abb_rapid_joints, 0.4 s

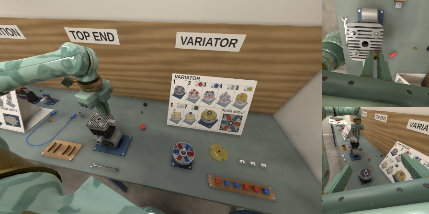R joints 10 38 29 131 -89 97 -87, 353 -235 352, 25 96 -12, 91 -19 36, 110. L joints 95 87 -80 132 135 -118 -1, 333 371 228, 0 1 -100, 100 7 0, 9. Torso joints 322. Base. Camera 145 35 562, 65 30 -70, 43 -90 0
T_ROB_R: MoveAbsJ [10.4,37.8,29.3,130.6,-88.8,96.6,-86.6], vmax, fine, tool0;
T_ROB_R: g_MoveTo 110.0;
T_ROB_L: MoveAbsJ [95.3,87.5,-80.0,132.4,134.5,-118.0,-1.1], vmax, fine, tool0;
T_ROB_L: g_MoveTo 9.2;
Set_torso [322.1];
Set_base [0.0,0.0,0.0];

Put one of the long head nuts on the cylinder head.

T_ROB_R: MoveAbsJ [10.5,37.9,29.2,130.6,-88.8,96.6,-86.5], vmax, fine, tool0;
T_ROB_L: MoveAbsJ [91.5,87.8,-76.6,132.5,133.7,-117.2,-55.7], vmax, fine, tool0;
T_ROB_L: g_MoveTo 0.0;
Set_base [0.2,0.0,0.0];
